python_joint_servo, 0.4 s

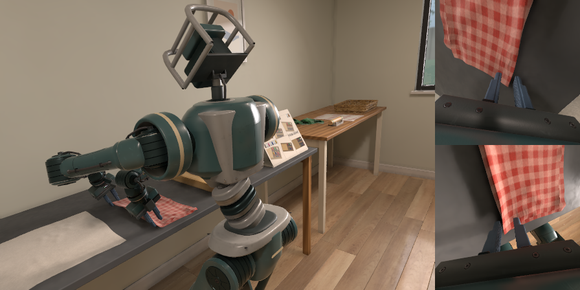R joints 69 -24 -100 74 -104 107 100, 273 126 826, 0 -40 -92, 0 -92 40, 24. L joints 77 33 -96 69 -80 53 33, 585 133 822, 16 -40 -90, -1 91 -41, 24. Torso joints 382. Base. Camera -569 630 1336, 68 -69 -25, -73 -68 -8
right.servo_j([1.207, -0.413, -1.744, 1.291, -1.812, 1.870, 1.754])
right.gripper.move(0.024)
left.servo_j([1.347, 0.569, -1.680, 1.212, -1.391, 0.918, 0.578])
left.gripper.move(0.024)
torso.move(0.382)
base.move(0.000, 0.000, 0.000)

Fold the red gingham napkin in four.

right.servo_j([1.147, -0.414, -1.691, 1.280, -1.894, 1.926, 1.734])
right.gripper.move(0.030)
left.servo_j([1.345, 0.588, -1.677, 1.214, -1.386, 0.923, 0.557])
left.gripper.move(0.030)
